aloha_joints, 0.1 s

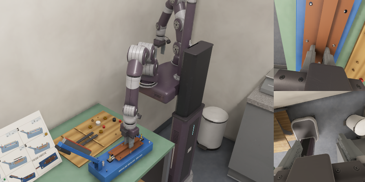R joints 20 11 5 137 0 27 -20, 303 -279 253, 0 0 -100, 0 -100 0, 94. L joints 113 37 25 108 0 11 -27, -73 496 90, 0 0 -100, 100 -7 0, 22. Torso joints 780. Base. Camera -810 1409 1127, 52 -68 -51, -77 -63 5
[1.978, 0.649, 0.430, 1.882, -0.001, 0.185, -0.473, 0.23, 0.357, 0.195, 0.084, 2.399, 0.001, 0.466, -0.357, 1.00, 0.780, 0.000, 0.000, 0.000]

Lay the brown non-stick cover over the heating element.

[1.978, 0.658, 0.434, 1.877, -0.001, 0.177, -0.474, 0.21, 0.357, 0.194, 0.084, 2.399, 0.001, 0.466, -0.357, 1.00, 0.780, 0.000, 0.000, 0.000]
